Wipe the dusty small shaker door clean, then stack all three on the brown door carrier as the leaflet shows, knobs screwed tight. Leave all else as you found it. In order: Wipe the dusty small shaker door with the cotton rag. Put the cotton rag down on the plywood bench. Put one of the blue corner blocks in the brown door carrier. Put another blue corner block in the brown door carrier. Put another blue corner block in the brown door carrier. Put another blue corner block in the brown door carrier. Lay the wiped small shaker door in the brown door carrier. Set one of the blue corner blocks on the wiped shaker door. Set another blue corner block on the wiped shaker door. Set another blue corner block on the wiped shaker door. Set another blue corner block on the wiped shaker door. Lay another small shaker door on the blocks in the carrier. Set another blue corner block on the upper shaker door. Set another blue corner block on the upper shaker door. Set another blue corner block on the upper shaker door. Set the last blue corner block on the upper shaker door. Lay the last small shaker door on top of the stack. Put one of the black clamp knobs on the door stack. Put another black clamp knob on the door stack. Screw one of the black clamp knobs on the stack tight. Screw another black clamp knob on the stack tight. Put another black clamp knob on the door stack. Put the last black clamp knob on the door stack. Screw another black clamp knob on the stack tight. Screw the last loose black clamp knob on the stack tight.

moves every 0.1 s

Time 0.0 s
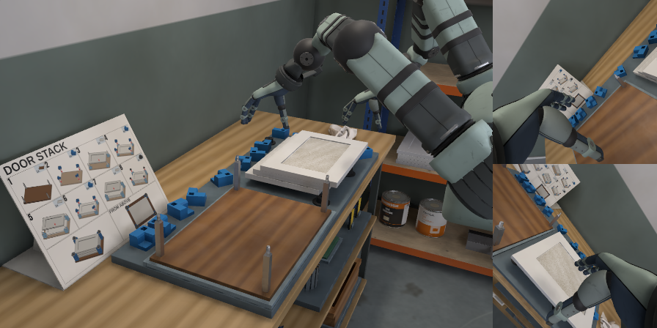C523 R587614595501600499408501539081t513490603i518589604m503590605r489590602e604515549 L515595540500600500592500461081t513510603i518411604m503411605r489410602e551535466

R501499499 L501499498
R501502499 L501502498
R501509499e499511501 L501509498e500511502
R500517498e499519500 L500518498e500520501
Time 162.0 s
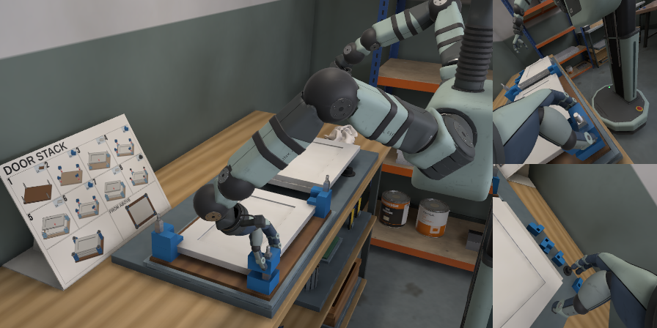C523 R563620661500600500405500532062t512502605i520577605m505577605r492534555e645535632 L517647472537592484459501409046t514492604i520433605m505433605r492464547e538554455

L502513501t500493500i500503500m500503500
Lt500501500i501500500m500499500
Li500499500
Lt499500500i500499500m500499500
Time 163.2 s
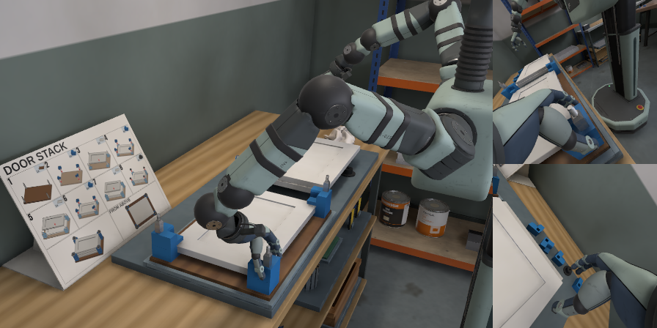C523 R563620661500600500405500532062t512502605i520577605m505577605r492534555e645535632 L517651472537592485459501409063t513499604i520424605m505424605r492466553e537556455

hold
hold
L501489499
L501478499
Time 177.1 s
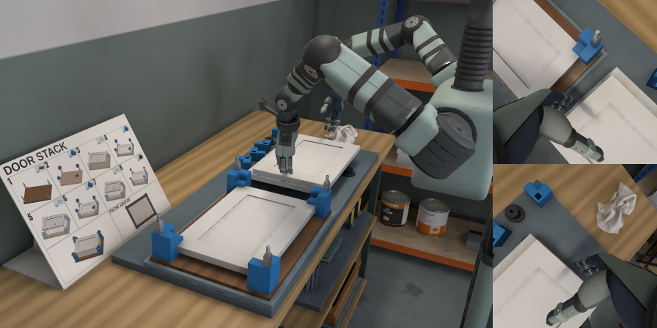C523 R572637668460564435534576555081t512490603i518588605m503589605r489590602e631554643 L533637591525564572521423561081t513511603i518411604m503410605r489410602e544550514

R500501499 L501501498
R500511498 L502511498
R500521496 L504522499
R498522493 L506522503
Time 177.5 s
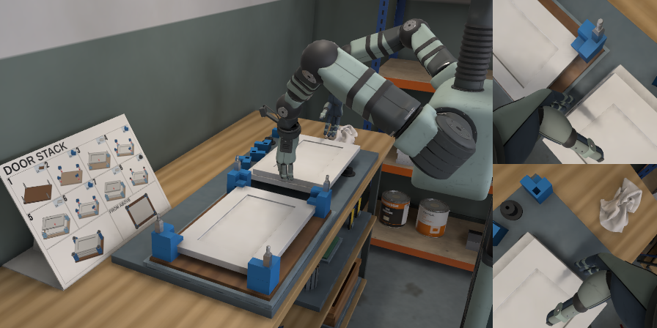C523 R571643667460564435534576555081t512490603i518588605m503589605r489590602e630556644 L534643591525564572521423561081t513511603i518411604m503410605r489410602e543552515

R496517490 L507516506
R496508488 L508507508
R495501486 L507501510
R495498486 L507498511
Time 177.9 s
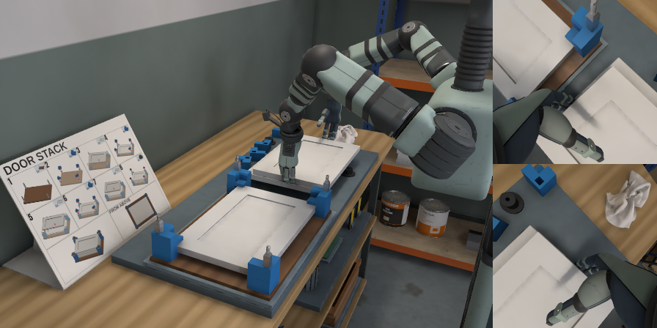C523 R570647663460565435534576555081t512490603i518589604m504591604r489591602e630558645 L536646594525565572521424561081t513511603i518411604m503407604r489409602e543555519

R494497485 L509498513m500504501
R494493488m499496502r500497501 L508493512m500506502
R495487490m499493503r500494502 L507487510m500509503r500506502
R497480491i499494502m499489503r499491503 L506480508i500507503m500513504r500509503
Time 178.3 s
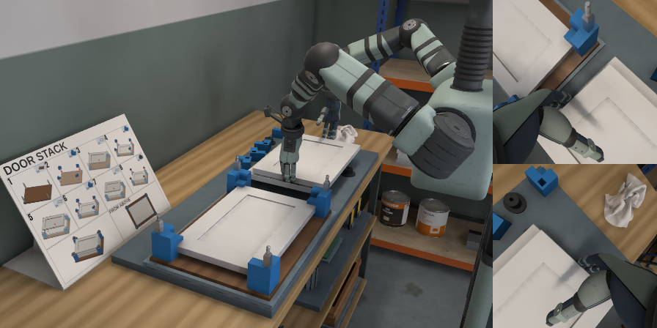C523 R569644662461566436535575556081t512489603i518595602m504599603r490597599e630556644 L536643596524567570521426563081t513511603i518405602m504401603r490402599e546555522

R497476491i499492503m499486503r499490504 L506476506i500509504m500515504r500512504
R497482490i499491504m499484504r499488504 L507482505i499510504m500517504r500513504
R496490490i499490504m499483504r500487504 L506490506i499511504m500519504r500514504
R496496491497499502500i499490504m499482503r500486504 L506495507i499512504m499520504r500515504
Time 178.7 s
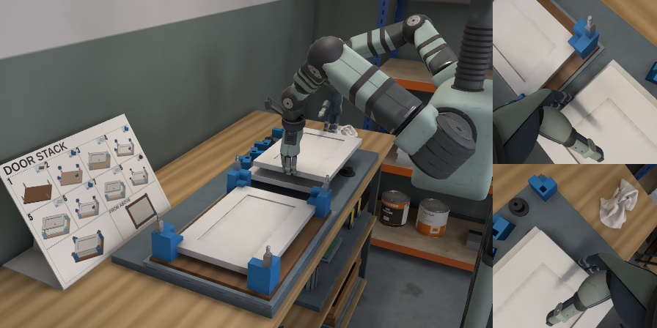C523 R569639662461567437535574557081t512489603i518594602m504597604r489596600e631553643 L536638595524567570522426563081t513511603i518406602m504403603r490404600e547551520

Ri499489504m499481503r500486505 Li499513504m499521503r500516505
Ri499488504m499480503r500485505 Lm499521503r499516504
Ri499488504m499480503r500485504 Li499512504m500521503r499516504
Ri499488504m499479503r500484504 Li499512504m500521503
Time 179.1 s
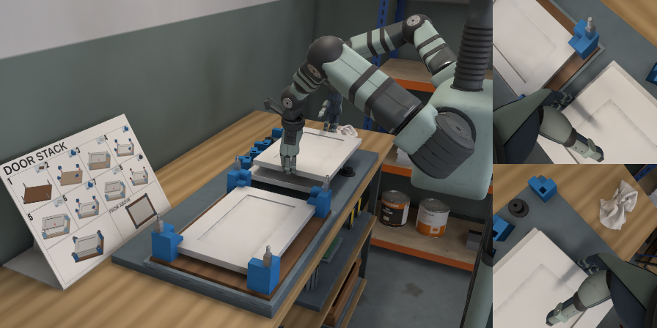C523 R570639662461567437535574557081t512490603i518591603m503594604r490593601e631553643 L536638595524567570522426564081t513510603i518409604m504406604r490407601e547551520

Ri499488504m499479503r500484504 Lm500522502r500516504
Rm499479502r500484504
Ri499488503m500478502r500484503 Li499511503m499522502
R494491487r500484503 L509489511r499515503
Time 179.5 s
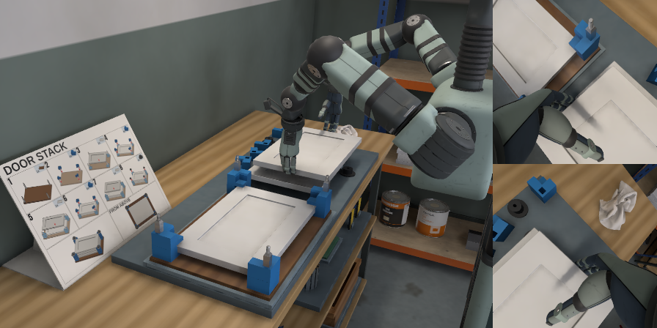C523 R570639663461568437535574558081t512490603i518589604m503592605r490591602e631552642 L536638595524568570522427564081t513510603i518411604m504408605r490409602e547551520

R493475486m500478502r500484503 L509474512
R492459483 L509459511m500522502
R490451479m499478501 L507450506m500523501r500516503
R486455470m499477501 L503454497
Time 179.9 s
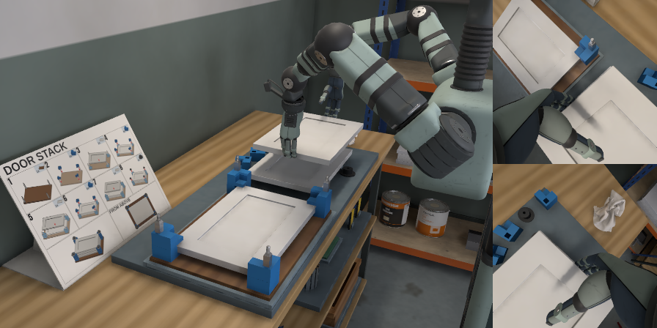C523 R569626662461568438535573558081t512490603i518589604m504592605r490591602e633545639 L535625594523568569522427565081t513510603i518411604m504408605r489409602e550544517

R477471455r500484503 L494470482
R470486442i499489503m499476501 L487485469m499524501
R467495437r500483503 L484493465r500517504
R468496437m499475501 L484494464m499525501
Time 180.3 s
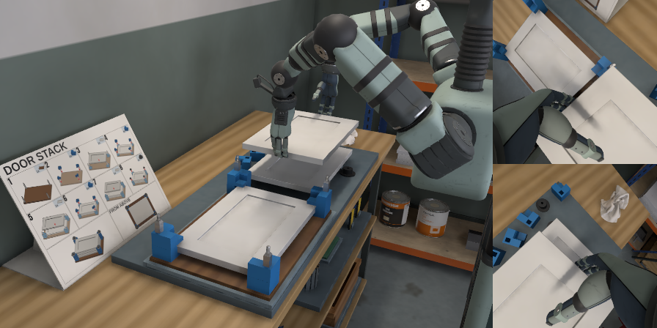C523 R560619643462569438536573559081t512490603i518590604m504592604r490591602e631541635 L526618575523568569522427565081t513510603i518411604m503408605r490409602e547537502

R469497437i499488503 L485495464
R470497437 L486495465m500526501
R469497436m499474501r500483503 L485496465i499511503r500518503
R468497436 L484496464m500527501
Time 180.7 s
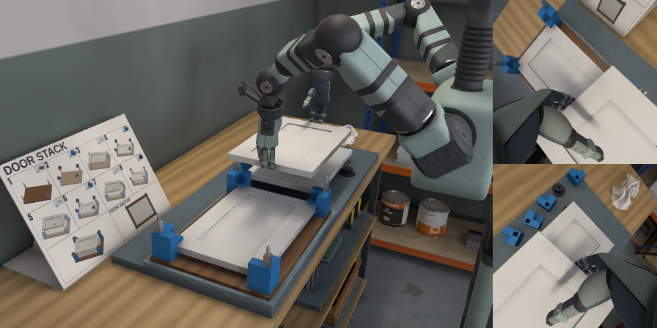C523 R550619622462569438536573559081t512490603i518589604m503592604r490591602e625539632 L517618554523568569522427565081t513510603i518411604m504408605r490409602e545536485

R468497435m499473501r500482503 L483496464
R469497435e472506492 L483497465m499528501r499518503
R468496435e470507489 L484497465r499519503
R469497436494500504500m499472501e469505485 L484496466506502498500
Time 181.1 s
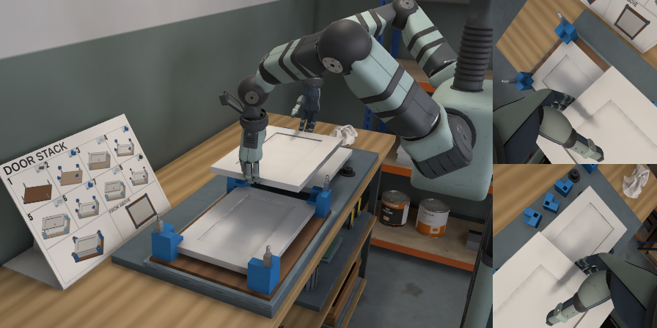C523 R540619601462569439536572559081t512490603i518589604m503592605r490591602e614539626 L507618533524568569522427565081t513510603i518411604m503408605r489409602e546536471

R470497435i500488503r500482504 L483496466m500529500
R470497435 L484497466
R469497435m499471501 L484497465m500530500
R468496435 L484497465i499511503
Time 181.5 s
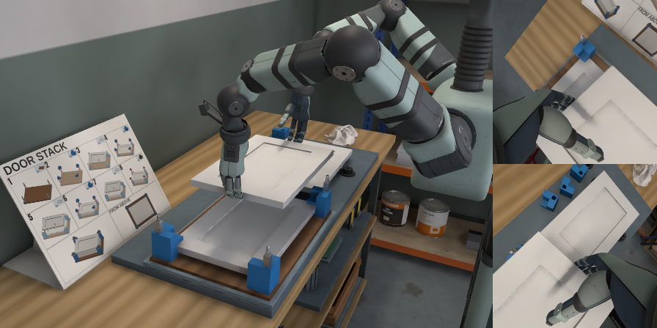C523 R532619583461569439536572559081t512490603i518589604m503591605r490591602e602539615 L498618514524568569523427564081t513510603i518411604m503409605r489410602e547537462

R469497435i499487503 L484497467505501498500
R472502439494499505500m499471501 L486503472m500530500
R478515450i499486503m499470501r499481503 L492515482r500519504
R484525462 L499526494m500531500
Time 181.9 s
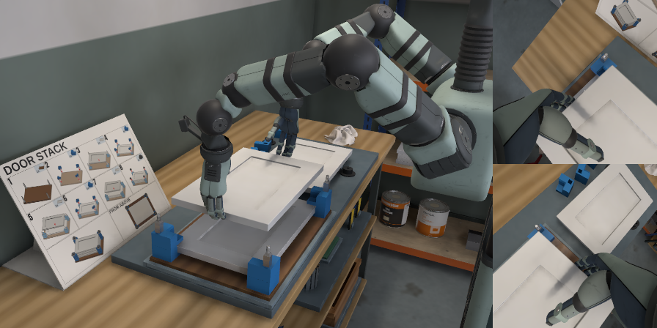C523 R523622564461569439536572559081t512490603i518588604m503591605r490590602e591542603 L490621495524569569523427565081t513510603i517411604m503409605r489410602e547539458

R489527474 L504529506
R493521481 L508523514
R495511483m500471500r500483503 L510512516m500532500
L510503516
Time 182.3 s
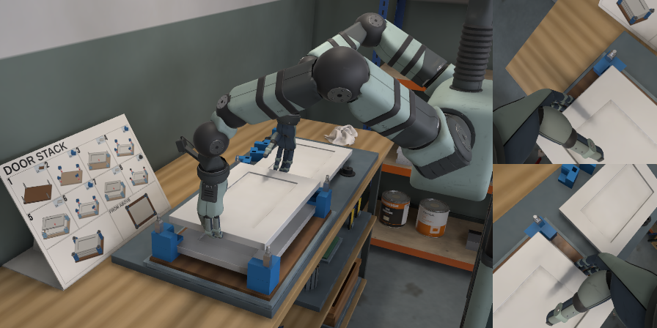C523 R522633562461569439536573559081t512490603i518587605m503590605r489589602e586548602 L488631493524569568523428565081t513510603i517412604m503409605r489410602e543544457

R495496482
hold
Rm499470500r500484503 Lr501518503
Li500509503
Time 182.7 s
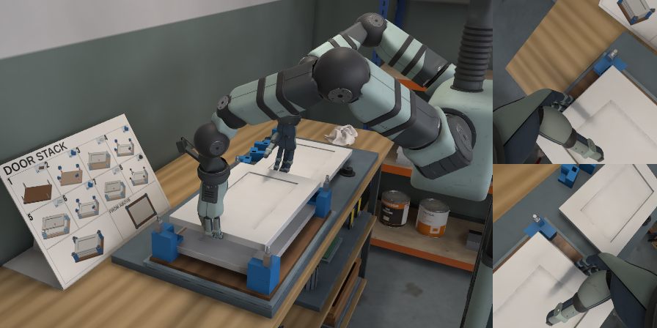C523 R522633562461569439536572559081t512490603i518587605m503590605r489589602e586548602 L488631493523569568523428565081t513510603i517412605m503409605r490410602e543544457

hold
Lr500518502
hold
Li499508502r500517502
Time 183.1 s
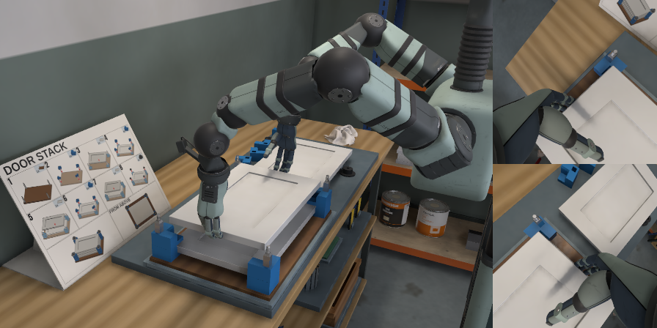C523 R522633562461569439536572559081t512490603i518588605m503590605r489589602e586548602 L488631493523569568523428565081t513510603i518413605m504410605r490411602e543544457

Li499507502
Rr500485503 Lr500516503
Li499506502r500515503
hold
Li499506502
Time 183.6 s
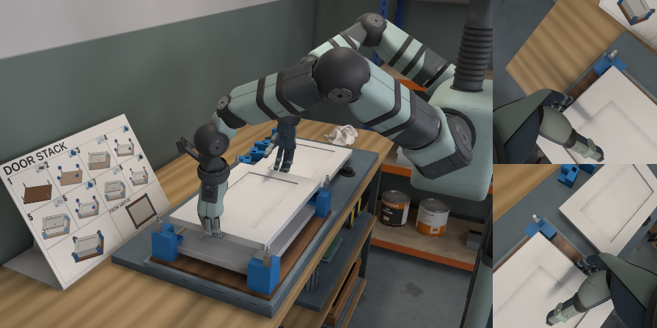C523 R522633562461569439536572559081t512490603i518588605m503590605r489589602e586548602 L488631493523569568523428565081t513510603i518412605m504410605r490411602e543544457

Li499506502
Rm500470499 Li499505502r499515503
hold
Rr500486503
Lr500515503
Rm499469499
Li499505501
Lm500532499
Li499504501r500514503
hold
Rr500487503
hold
Li499503501
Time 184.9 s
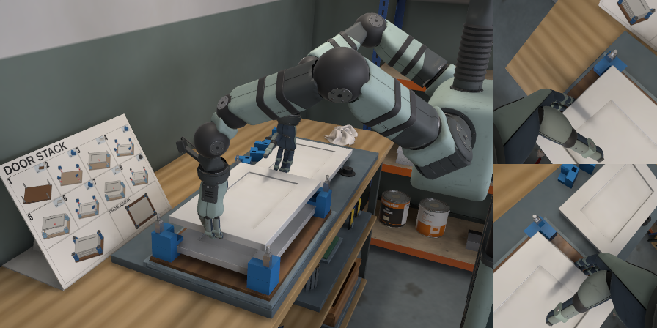C523 R522633562461569439536572559081t512490603i518587605m503590605r490590602e586548602 L488631493523569568523428565081t513511603i517412605m503410605r489410602e543544457

R494496483 Lr500514502
R494500486 L508502515507501497500
R494503488494499503500 L506507514i500503501
R494506488 L506511513507500497500
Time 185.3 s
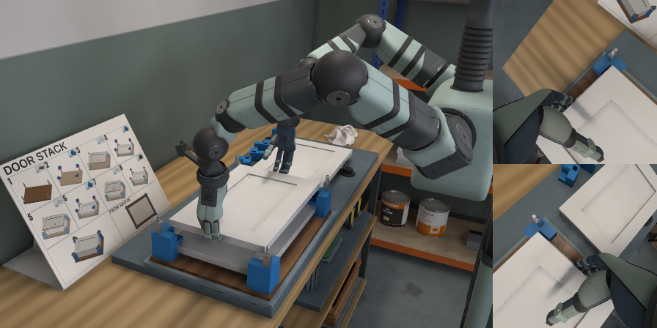C523 R522635563462569438536573559081t512490603i518586605m503589605r490588603e586549602 L488634493524568569523427564081t513511603i518412605m503410605r489411602e542546457

R494509487i499488502 L506511513r500512503
R495511486r500490502 L508511514
R496510486 L508510515i500502500
R496510486i499489502m500472499r500491502 L508511514
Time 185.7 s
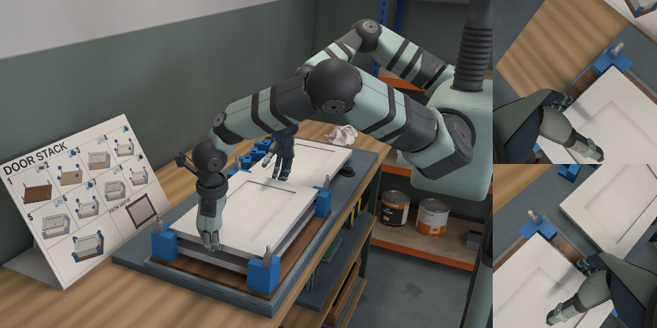C523 R522641563462569438536573559081t512490603i517585605m503588605r490587603e584552602 L488640493524568570523426564081t513511603i518412605m503410605r489411603e541549456

R496509486i499490502m500473499r500492502 L508509514r500512502
R496504485 L508505514i499501500r500511502
R496500485i499489502r500493501 L508501514
Rm499474500r500494501
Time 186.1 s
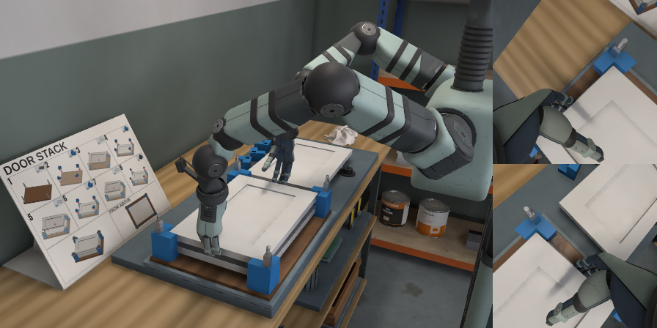C523 R522643563461569438536573559081t512490603i518584605m504587605r490587603e583554603 L488642493524568570523427564081t513511603i517413605m503411605r489412603e539551456

Rm499475500 Li500500499r500510502
Rr499495501 Li500499499r500509502
Rm499476500r499496501 Li500499499
Rr499497501 Li500498499m500530499r500508502
Rm499477501 Li500498498
Rr500498501 Li500497498
Rm499478501 Li500497498r500507502
R496498486r500498501 L507500513i500496498
R500498493m499478501 L503500506i500496498
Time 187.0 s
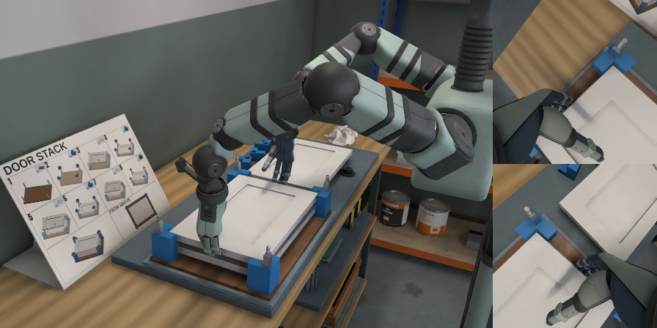C523 R522643563461569438536573559081t512490603i518585605m504588606r489588603e583554602 L488642493524568570523426564081t513511603i518411604m503411605r490412603e539551456

R504497502r500498500 L499499498i500496498m500529500
R505488507496500503500m499480501r500499500 L497489494i500497499r500505501
R506476507m500484500r500502499 L498477493i500499500m500521499r500499499
R505469504i500499500m500491500r500503499 L501469496m500514499r500494498
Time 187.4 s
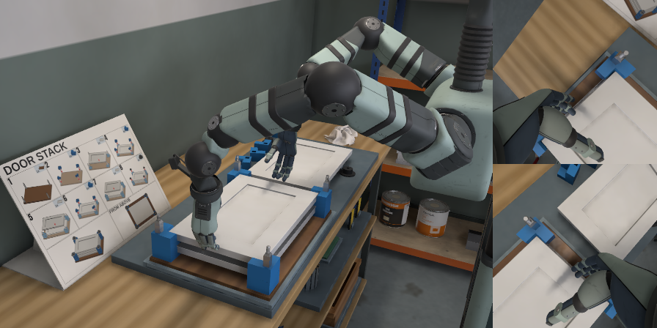C523 R523637566460565436534576556070t512490603i517574607m503569607r489588603e587551607 L486637489525564572522424561075t513511603i517410604m503437606r490417604e540550455

R504470504i501510499m500510500r500503499 L501469497m500490501r500493498
R502480502i501514497m501517499 L500479499m500479501
Rm501517498 Lm500479500
R500499500i500505498m501511498 Lm500484498r500499500
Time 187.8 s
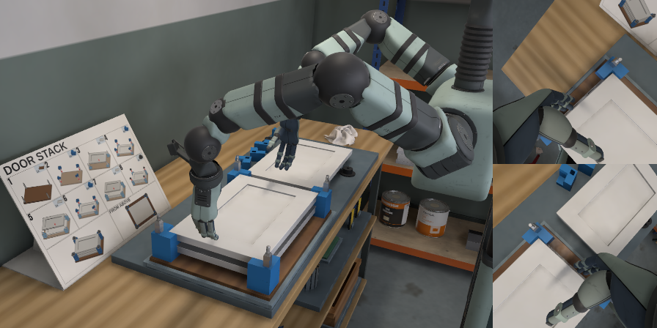C523 R524630566460565435533576556081t512489603i517585606m503584606r489590602e590547608 L486630489525564573522423560081t513510603i517410604m503419607r490411602e543547455

hold
hold
L503498501
R502499502
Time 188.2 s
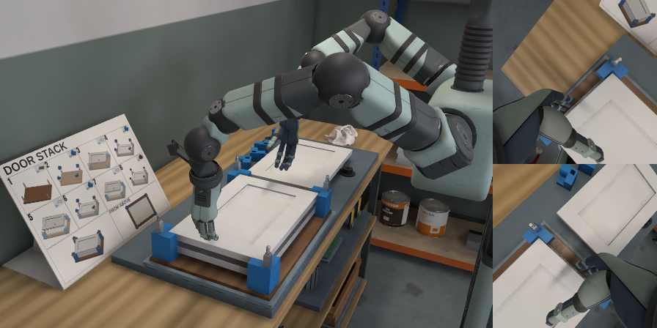C523 R524630566460565435533576556081t512489603i517585605m504590605r489590602e590547608 L486630489525564573522423560081t513510603i517410604m503411605r489410602e543546455

R502500503
R502500502
hold
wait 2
Li501500500r500503501
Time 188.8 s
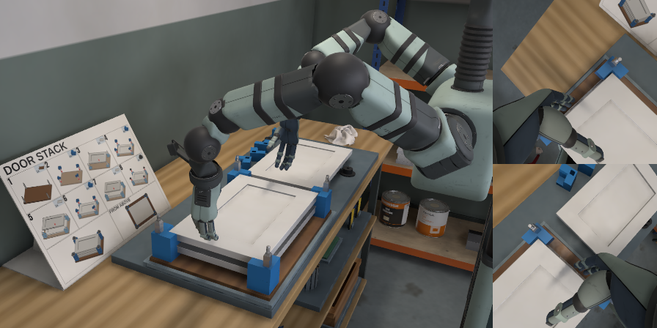C523 R524630567460565435533576556081t512489603i517585605m504590605r489590602e590547608 L486630489525564573521423560081t513510603i517410604m503411605r489410602e543546455

Lm501500500r500520499
Li502500500r501549484
Lm502500500r502550462
Lr502532458
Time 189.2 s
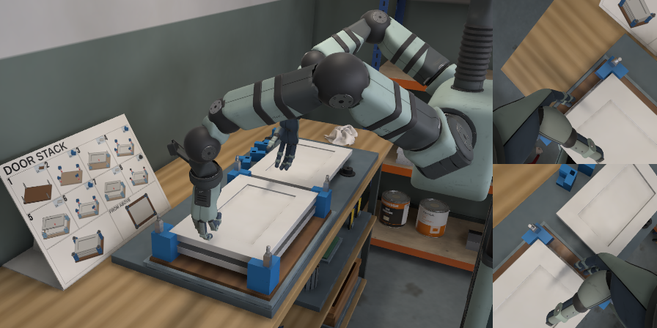C523 R524630567460565435534576556081t512489603i517585605m504590605r489590602e590547608 L486630489525564573521423560081t513511603i519411604m505411605r491463577e543546455

hold
hold
Lr500500495
R503499503501498500500 L501499501499502500500t500498501i500506501m500503500r500500496
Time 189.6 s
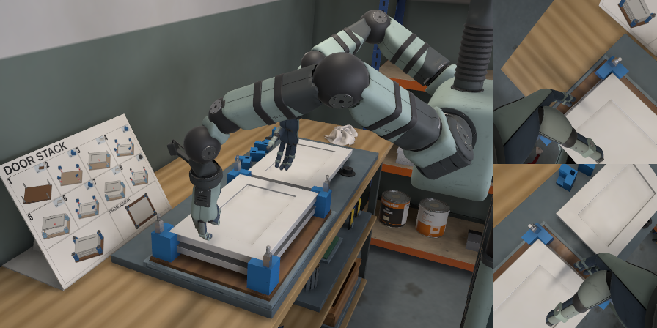C523 R524630567460565435533576556081t512489603i517585605m504590605r489590602e590547608 L486630489526564573522423560081t513511603i520411604m505411605r492466557e543546455

R506498512502494498500 L498499505497509501500t500494501i500508501m500506500
R510496523505489497500 L496499509494517503500t500491501i500507501
R513495533507483497500 L494499513492524505500i500505500m500505500
R516494537509479496500 L494498515492527506500t500495500m500505500
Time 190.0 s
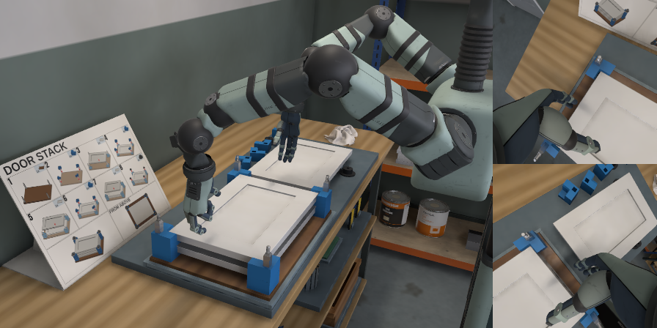C523 R528629578476572435524570568081t512489603i517585605m504590605r489590602e593544608 L483630492541571557542430558070t513502604i519420605m505417605r492466555e540545465

R517494539510478496500 L494498515493528507500t500497500m500502500
R517494538511479497500 L494498514493528508500t500499500
R517494538511478498500 L493498514494528509500m500502500
R517494538511478499500 L494498514495528509500
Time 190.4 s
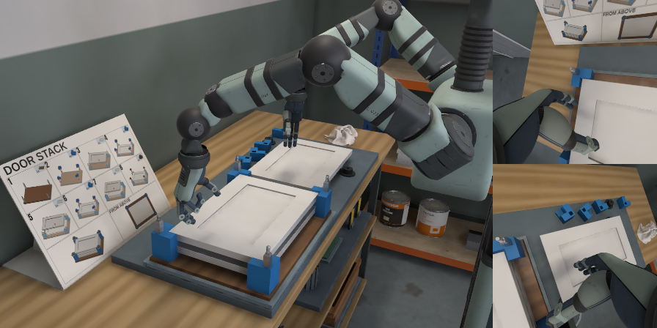C523 R535627595499582443501557582081t512489603i517585605m504590605r489590602e597538606 L480630498550581529571442540067t513500604i519421605m505420605r492466555e539543478

R517495539511478500500 L495498515496528510500
R518495539511478501500 L496499515497528510500
R518495538510478501500 L495498514498528510500
R518494538510479502500 L495498514499528511500
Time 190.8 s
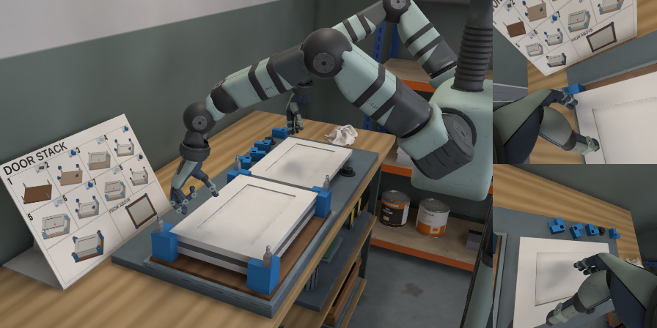C523 R542626612514590458472544585081t512489603i517585605m504590605r489590602e602533606 L477630503545589504589455509067t513500604i519421605m505421605r492466555e540541484

R518494538511479503500 L496498513501528511500
R519495538511478504500 L496499513502528511500
R519495538509478505500 L496499512503528510500
R519495538509478506500 L496499513503528510500
